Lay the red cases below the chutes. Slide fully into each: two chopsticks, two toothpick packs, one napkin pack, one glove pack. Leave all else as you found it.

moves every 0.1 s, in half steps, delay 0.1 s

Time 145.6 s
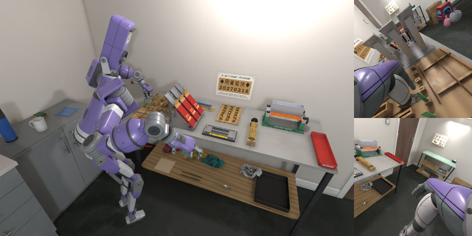C532 R508635402505597525599499484088t515495624i524598626m506598625r490540566e417624400 L434687635498600500408498540004t515467624i516439626m507457574r490460566e347613631

L500516498t500495500i501507499
Lt500495500
L500500500t499495500
Lt500496498i500505498
L500498500t501493497i501509497m500500497r500500497
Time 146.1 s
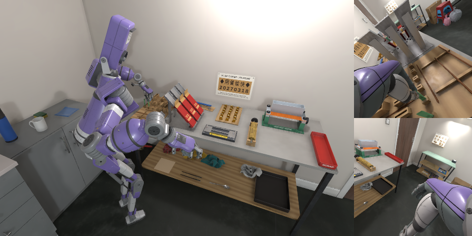C532 R508635402505597525599499484088t515495624i524598626m506598625r490540566e417624400 L434691635498600500408498540000t515461625i517447626m507457574r490460566e348614631

L500492500
L500464500t501492497m500500497r500500497
L502436500m500500497r500500497
L510420500500500498500m500500497r500500497
L522410498498500494500
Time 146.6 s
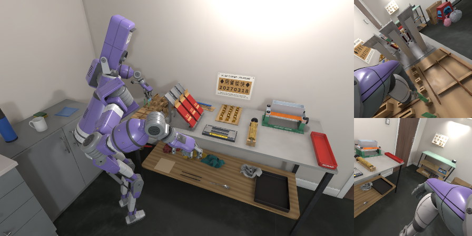C532 R508635402505597525599499484088t515495624i524598626m506598625r490540566e417624400 L434684635498600501408498540000t515461624i517448626m507456570r490460562e346612630

L548412496494500488500m500500497r500499497
L574414494492500484500e534502514
L586416492492500482500e550502518
L588414492492500480500m500499498r500499499
L584416492490500480500
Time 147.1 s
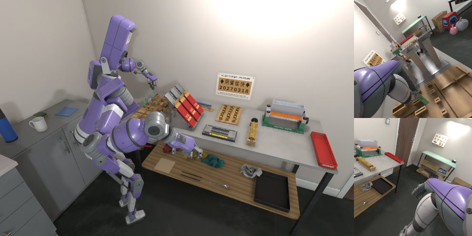C532 R508635402505597525599499484088t515495624i524598626m506598625r490540566e417624400 L447662634508600497409509539000t515461624i517448626m507456566r490459558e352610633

L586416492490500478500
L588418492492500478500
L590418490490500478500
L592426488490500478500e570496506
L590440486492500478500e568496502
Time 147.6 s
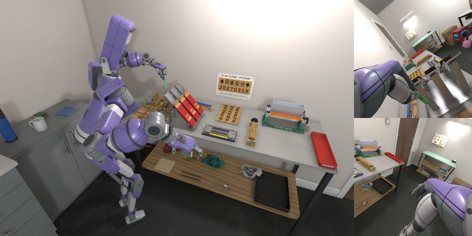C532 R508635402505597525599499484088t515495624i524598626m506598625r490540566e417624400 L474636631529595487413532538000t515461624i517448626m507455565r490458558e369611636

L578478484494500482500
L566518482496500488500
L552552484
L538564486500498498500
L528560488
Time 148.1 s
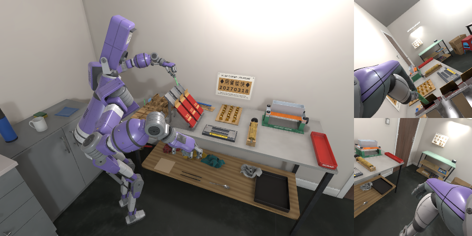C532 R508635402505597525599499484088t515495624i524598626m506598625r490540566e417624400 L495633627541589482418545536000t515461624i517448626m507455565r490458558e385614636

L520544490
L510526494
hold
L500500500
hold
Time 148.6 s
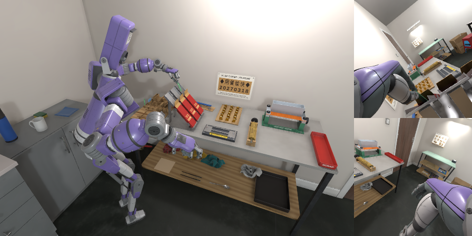C532 R508635402505597525599499484088t515495624i524598626m506598625r490540566e417624400 L499643625542589482418545535000t515461624i517448626m507455565r490458558e388619635

Lt501494498i501506498
Lt500498500i500502500
Lt500501500i500499500
Lt500501500i500499500
Lt500502500i500498500
Lt500502500i499497500
Lt500505500i499493500m500500501r500500501
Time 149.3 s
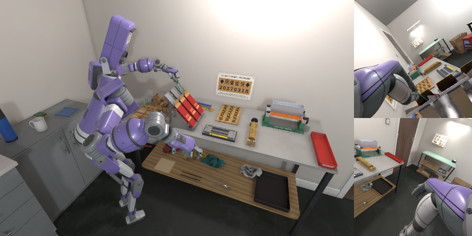C532 R508635402505597525599499484088t515495624i524598626m506598625r490540566e417624400 L499643625541589482418545535000t515463624i516446626m507455565r490458558e388619635

Li499493500m500500502r500501504
Lm500503505r500501505
Lm500502505r500501505
L496502502m500500503r500501504
L478504508502500504500m500500502r500501503
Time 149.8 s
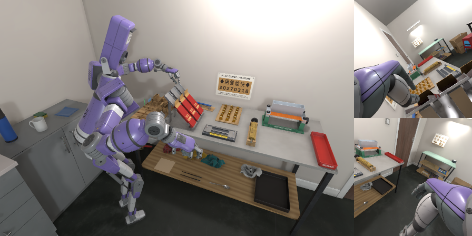C532 R508635402505597525599499484088t515495624i524598626m506598625r490540566e417624400 L499643625541589483418545535005t515468624i515439626m507457570r490459563e388619635

L454508514504500510500m500500502e466482508
L424514520506500516500
L404524524508500518500m499500502
L394536524508502520500m499499502
L392544522508502520500
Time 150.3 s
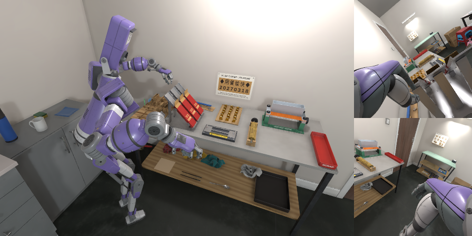C532 R508635402505597525599499484088t515495624i524598626m506598625r490540566e417624400 L483647629532594487414535537005t515468624i515439626m507457573r490460566e376615636

L392550520508500520500
L392554518508500520500
L394554518506500518500
L392554520506500518500
L392556520508502518500
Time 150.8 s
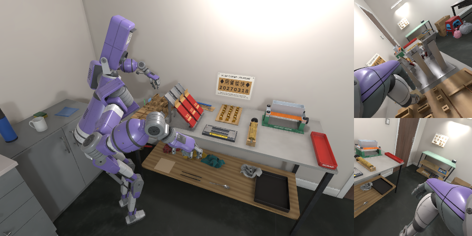C532 R508635402505597525599499484088t515495624i524598626m506598625r490540566e417624400 L450662635513599494409515539005t515468624i515439626m506456574r490460566e354612633

L396556518508502518500
L408562516506500516500
L424568512504500514500
L454560508502500508500
L480548504502500504500
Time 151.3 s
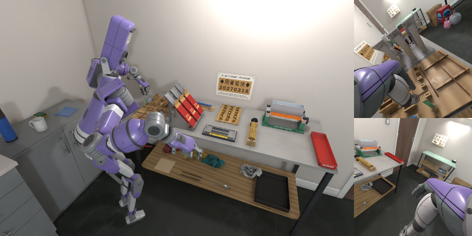C532 R508635402505597525599499484088t515495624i524598626m506598625r490540566e417624400 L426677639500600500408500540005t515468624i515439626m506456574r490460566e339607628

L496528500
hold
hold
hold
hold
L502514500
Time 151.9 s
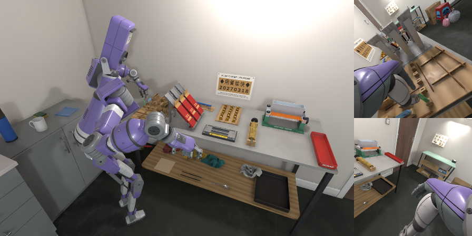C532 R508635402505597525599499484088t515495624i524598626m506598625r490540566e417624400 L423684639498600501408498540005t515468624i515439626m506456574r490460566e340608628

L502528500t500497500i500504500
L500532500t501495500i501506500
L498528500t500495500i501506500
L500516500t500495500i501506500
L500504500t500495500i501506500
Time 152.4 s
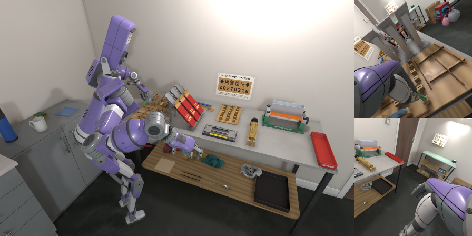C532 R508635402505597525599499484088t515495624i524598626m506598625r490540566e417624400 L424691639498600500408498540000t515463625i516444626m506456574r490460566e341610629

L500500500t500495500
Lt500498499i500504499
L500498500t501494497i501507497m500500499r500500499
L500492500t501493497i501509497m500500497r500500497
L500464500t501492497
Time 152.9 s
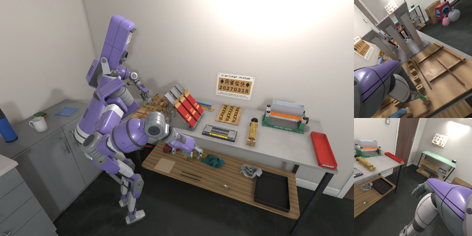C532 R508635402505597525599499484088t515495624i524598626m506598625r490540566e417624400 L424691639498600501408498540000t515461624i517448625m506456573r490460565e342610629

L502434500m500500497r500500497
L510418496498500502500m501500497r500500497
L524414492498504506500m501500497
L554414482496510514500m500500497r500500497
L580416474492516520500e586524536
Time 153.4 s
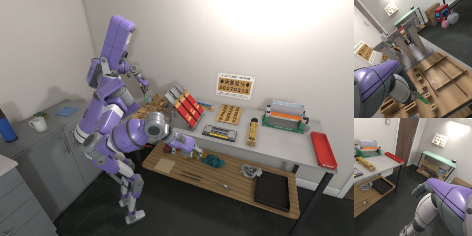C532 R508635402505597525599499484088t515495624i524598626m506598625r490540566e417624400 L426674638497600500409497541000t515461624i517448626m507456569r490460561e340607628

L590420470492516522500m500500497r500499498
L596418470492516520500
L596422472490512512500
L598420480490506500500m500499499r499498499
L598426492490500482500
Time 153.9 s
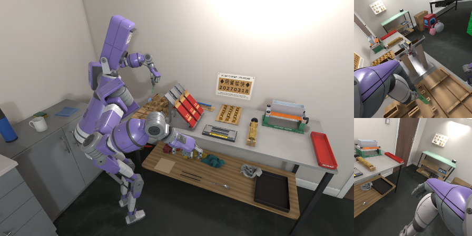C532 R508635402505597525599499484088t515495624i524598626m506598625r490540566e417624400 L452649630480598493417487554000t515461624i517448626m507456565r490459558e369611636

L596434502490492468500e550490498
L592438510490486456500e524496498
L584446514492482452500e512504500
L584450516490480448500e510514500
L584458514490482450500e510520498
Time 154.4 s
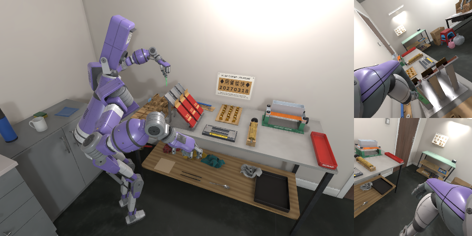C532 R508636402505597525599499484088t515495624i524598626m506598625r490540566e417624400 L479631632516597484413521545000t515461624i517448626m507455564r489457557e383610636

L574492508492486462500
L566526500496488472500
L552552492498494484500
L538564488
L528560488
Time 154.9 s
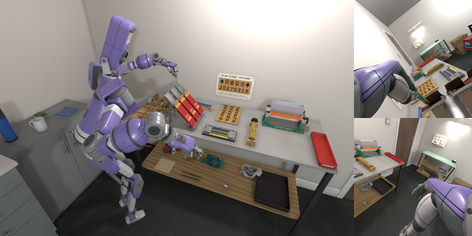C532 R508635402505597525599499484088t515495624i524598626m506598625r490540566e417624400 L498635632542589481418546535000t515461624i517448626m507455564r489457557e389618635

L520546490
L510526494
L504508498
hold
hold
Lt501494498i501506498
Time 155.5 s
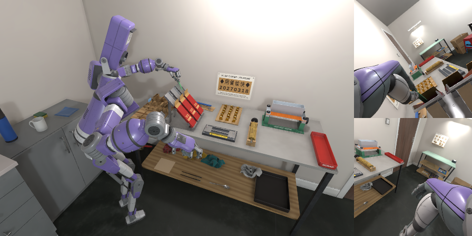C532 R508635402505597525599499484088t515495624i524598626m506598625r490540566e417624400 L502643630542589482418546535000t515461624i517448626m507455564r489457557e392622633

Lt500498499i500502499
Lt500501500i500499500
Lt500501500
Lt500502500i500498500
Lt500502500i499498500
Lt500505500i499493500m500500502r500501501
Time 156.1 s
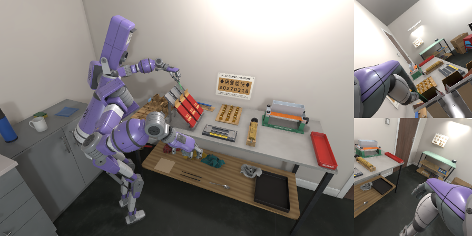C532 R508635402505597525599499484088t515495624i524598626m506598625r490540566e417624400 L502643630542589482418546535000t515463624i516447626m507455564r489457557e392622633

Li499493500m500501505r500501505
Lm500500504
Lm500501506r500501505
L496500502500500502500m500501504r501501504
L478504510502500506500m500501504r501501504
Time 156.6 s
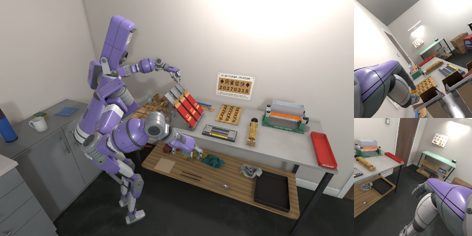C532 R508635402505597525599499484088t515495624i524598626m506598625r490540566e417624400 L502643630542589482418546535005t515468624i515439626m507456570r489459562e392622633

L458512518506500512500
L440536526510500522500e464480510
L434562528514500532500
L450588522518500538500
L470608514518500542500
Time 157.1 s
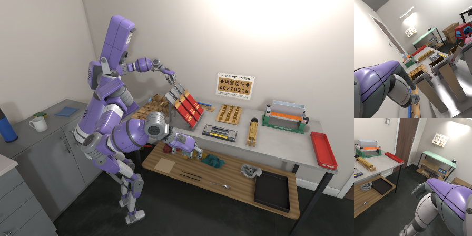C532 R508635402505597525599499484088t515495624i524598626m506598625r490540566e417624400 L487654636524597490411525538005t515468624i515439626m507457574r490460566e385619635

L484614508516500536500
L490604504512500526500
L494584502506500516500
L498552500504500506500e512510494
L500528500502500502500
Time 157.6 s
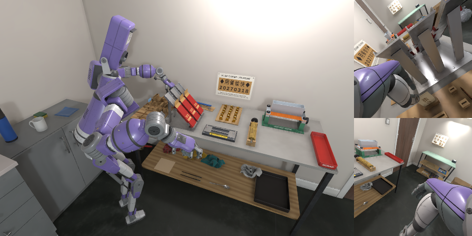C532 R508635402505597525599499484088t515495624i524598626m506598625r490540566e417624400 L483680638498600500408498539005t515468624i515439626m507457574r490460566e391624633

L502508500
L500502500
hold
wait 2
L502514500
L502528500t500498500i500504500
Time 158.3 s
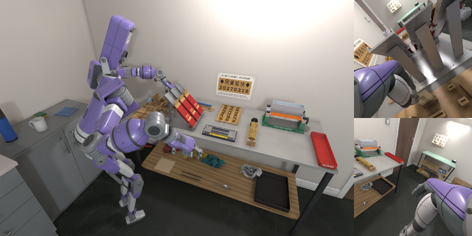C532 R508635402505597525599499484088t515495624i524598626m506598625r490540566e417624400 L483683638498600501408498540005t515468624i515439626m507457574r490460566e392625633

L502532498t501496500i501506500
L502528500i501506500
L502516500t500496500i501506500
Lt500496500i501505499
Lt500496500
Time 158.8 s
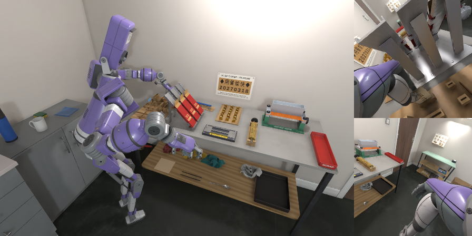C532 R508635402505597525599499484088t515495624i524598626m506598625r490540566e417624400 L483689638498600501408498540000t515464624i516445626m507457574r490460566e393628631

Lt500499500i500503499
L500498500t501495498i501507498m500500499r500500499
L500492500t500494497i501509497m500500497r500500497
L500464500t500493497
L500434500i501507498m500500497r500500497
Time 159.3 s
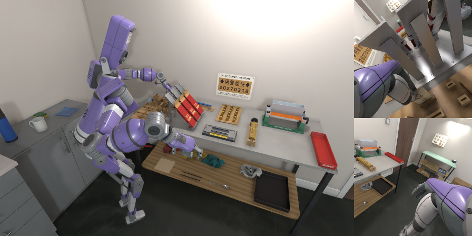C532 R508635402505597525599499484088t515495624i524598626m506598625r490540566e417624400 L483689638498600501408498539000t515463624i517449625m507457573r490460565e393628632

L498418500498500498500t501492498m500500497r500500497
L496412500496500494500m500500497e482464512
L492400500492500486500m500500497r500500497e466464514
L486388500490500478500e454472512
L482386500488500474500m500500497r500499498e450476510
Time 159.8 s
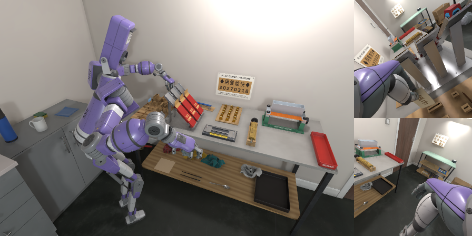C532 R508636402505597525599499484088t515495624i524598626m506598625r490540566e417624400 L483666638504600498408504539000t515463624i517449625m507457568r490459560e388619635

L484382500488500472500e456474508
L494388496486500472500
L508392490486500472500t502493498m500499499r499499499
L532412480488502474500
L554436470490502476500
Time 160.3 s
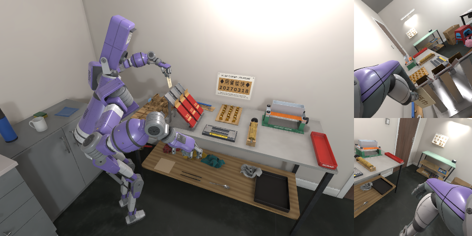C532 R508635402505597525599499484088t515495624i524598626m506598625r490540566e417624400 L481635637530595487413532537000t515463624i517449625m507456565r490458558e378614636

L560482470492500484500
L554526476496500492500
L544556482498500496500e526520494
L534564484
L526556488
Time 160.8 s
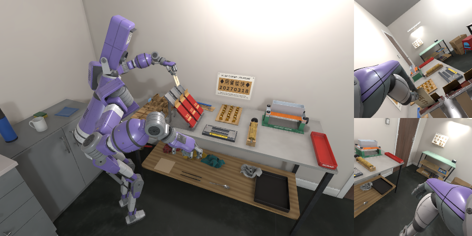C532 R508635402505597525599499484088t515495624i524598626m506598625r490540566e417624400 L496633630541589482418545536000t515463624i517449625m507456564r489458558e387617635

L520540492
L510522496
L502508498
hold
hold
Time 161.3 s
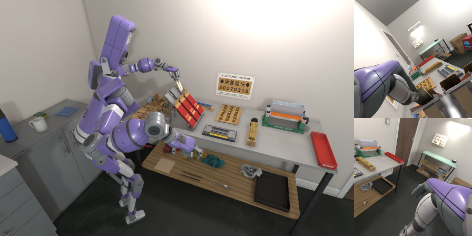C532 R508635402505597525599499484088t515495624i524598626m506598625r490540566e417624400 L500642628542589482418545535000t515463624i517449625m507456564r489458558e390621634

Lt501494498i501504498
Lt500498500i500501500
Lt500501500i500499500
Li499498501
Lt500501500i499497501
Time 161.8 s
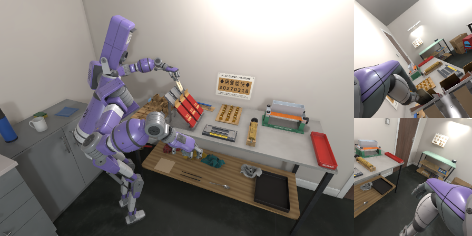C532 R508635402505597525599499484088t515495624i524598626m506598625r490540566e417624400 L500642628542589482418545535000t515465625i517450625m507456564r489458558e390621634

Lt500501499i499496500
Lt500505499i499492500m500500502r500501501
Lt500505500i499491500m500501505r500501504
Lt500502500m500500506r500501505
Lt500499501r500501505
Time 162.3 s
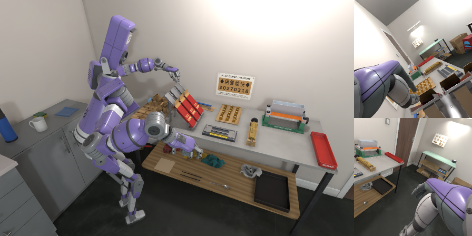C532 R508635402505597525599499484088t515495624i524598626m506598625r490540566e417624400 L500642628542589482418545535005t515469624i516443626m507456567r489459559e390621634

L498500502m499499503r501501504
L482504508502500504500t500499500r501501503
L462512518504500510500m500500502
L440520528506500514500r500500501
L424530536508500518500m500500502
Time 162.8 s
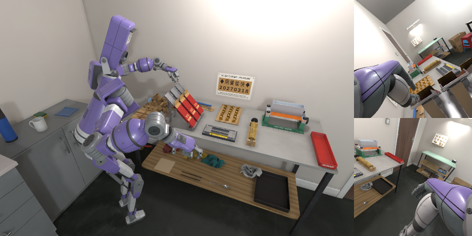C532 R508635402505597525599499484088t515495624i524598626m506598625r490540566e417624400 L497643629540590483417543536006t515468625i515438626m506456572r490460565e387620635

L416542540508500518500m500500501
L414552542508500518500m500501501
L416556542506500516500e442492500
L418560540506500516500
L416562540506500516500
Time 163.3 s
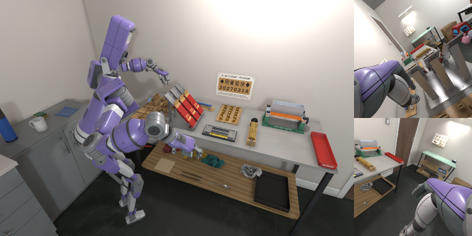C532 R508635402505597525599499484088t515495624i524598626m506598625r490540566e417624400 L473655641524597490411526538006t515468624i515438626m506456574r490460566e371618636

L416564540506500516500
L418564542508500516500
L416564542508500516500
L416562542506500516500
L420564540506500516500
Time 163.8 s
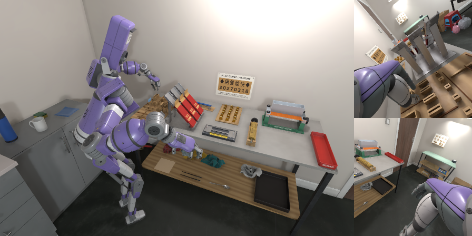C532 R508635402505597525599499484088t515495624i524598626m506598625r490540566e417624400 L449673652509600496409510539006t515468624i515438626m506457574r490460566e358618634

L432570534506500514500
L450572524504500510500
L472560514502500506500
L490546506
L498524502
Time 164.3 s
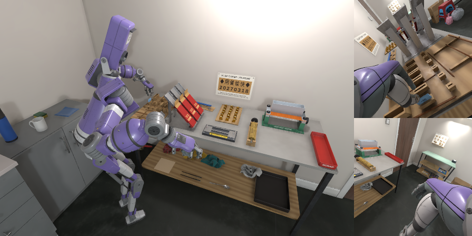C532 R508635402505597525599499484088t515495624i524598626m506598625r490540566e417624400 L433690659499600500408499539006t515468624i515438626m506457574r490460566e355620633

hold
hold
L500514500e506498502
L500530500502500500500t500497500i500505499
L502532500t500495500i501507499
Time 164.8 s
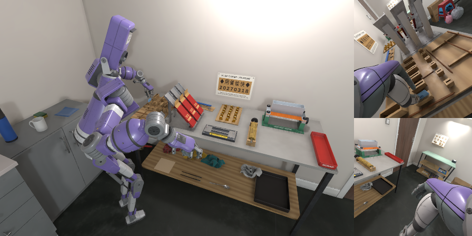C532 R508635402505597525599499484088t515495624i524598626m506598625r490540566e417624400 L432695660498600500408498539006t515468624i515438626m506457574r490460566e356621633

L500528500i501506500
L500516500t500495500i500504500
Lt500496500i500505500
Lt500496500
Lt501497499i501504498
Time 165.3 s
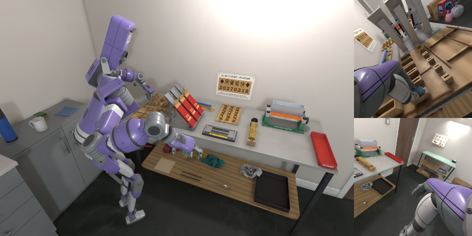C532 R508635402505597525599499484088t515495624i524598626m506598625r490540566e417624400 L432701660498600501408498539000t515462625i516445626m506457574r490460566e358623633

L500498500t501493497i502508496m500500497r500500497
L500492500i501507497
L500464500t500492498i501508498m500500497r500500497
L502436498m500500497r500500497
L508420494m500500497r500500497
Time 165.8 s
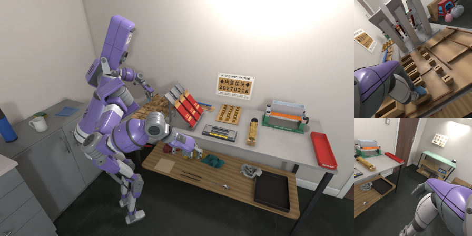C532 R508635402505597525599499484088t515495624i524598626m506598625r490540566e417624400 L432697660499600501408498539000t515461624i516446626m506457571r490460563e357622633

L522416490498502498500
L548420478496502496500t501492497m500500497r500499498
L572426464496500494500
L586428456496500492500
L586430458496500492500t502493498m500499498r500499498
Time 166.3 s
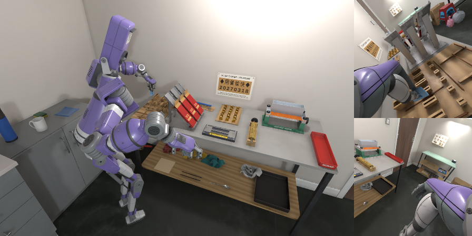C532 R508635402505597525599499484088t515495624i524598626m506598625r490540566e417624400 L442676655501600500408501540000t514461624i516447626m506457566r490459559e357617634

L586432458496500490500e546496508
L584432458496500490500e552492508
L584430458496500492500e558494506
L586432458496500490500e562494504
L588430456496500488500
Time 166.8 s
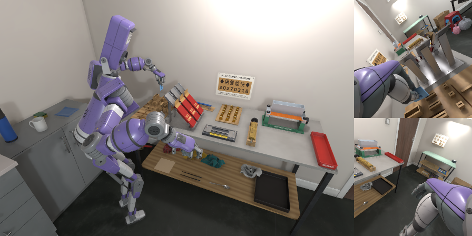C532 R508635402505597525599499484088t515495624i524598626m506598625r490540566e417624400 L466657643509599496409510540000t515462624i516447626m506456565r490458557e371616636

L586430456496500488500
L584432458494500486500
L582440460492500484500
L576468462494500486500
L566502468496500488500
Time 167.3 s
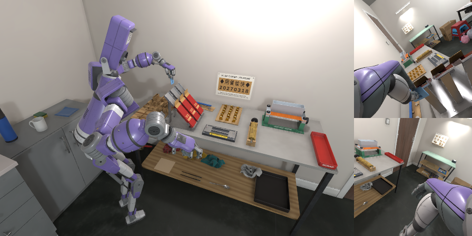C532 R508635402505597525599499484088t515495624i524598626m506598625r490540566e417624400 L490638632521597491411523539000t515462624i516447626m506456565r490458557e390614635

L550538478
L536558486498498496500e520520490
L524560490
L518544492
L510526494
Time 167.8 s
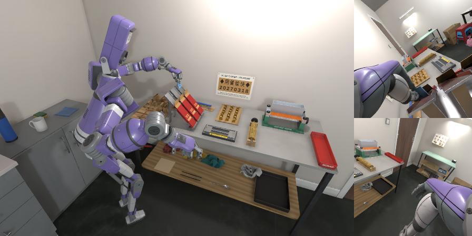C532 R508635402505597525599499484088t515495624i524598626m506598625r490540566e417624400 L504647626527596488412529538000t515462624i516447626m506456565r490458557e399619632

L504508498
hold
hold
hold
hold
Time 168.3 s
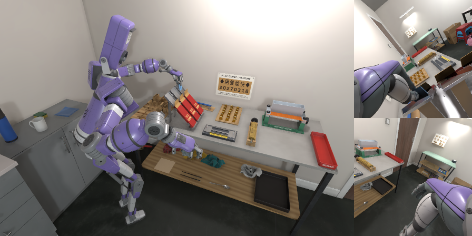C532 R508635402505597525599499484088t515495624i524598626m506598625r490540566e417624400 L505650625527596489412529538000t515462624i516447626m506456565r490458557e400620631

Lt501496499i501504499
Lt499500500i500501500
Lt500501500i500499500
Lt500502500i500499500
Lt501502500i500497500
Lt501502500i499493501
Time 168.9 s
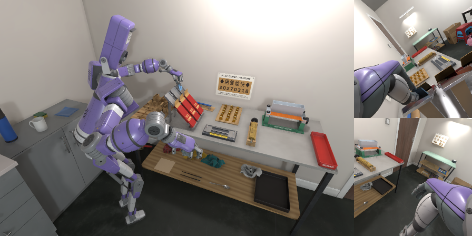C532 R508635402505597525599499484088t515495624i524598626m506598625r490540566e417624400 L505650625527596489412529538000t515465625i517448626m506456565r490458557e400620631

Lt501505499i498485500m500501504r500501503
Lt500505499i498486500m500500506r500501505
Lt500502500i499494499m500500504r500501506
Lt500499500i500501499m500500502r500501505
L494488502t500503500i500498499m500500502
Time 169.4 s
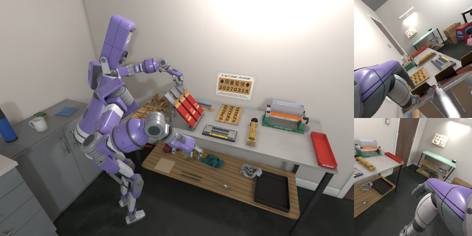C532 R508635402505597525599499484088t515495624i524598626m506598625r490540566e417624400 L505650625527596489412529538009t515470624i515435626m506456570r490459562e400620631

L484468506t500507500i500494499r500500502
L466452512502500504500m500500502
L444442520504500508500i500497500m500500502
L430442524504502510500
L422444524504502512500m500500502
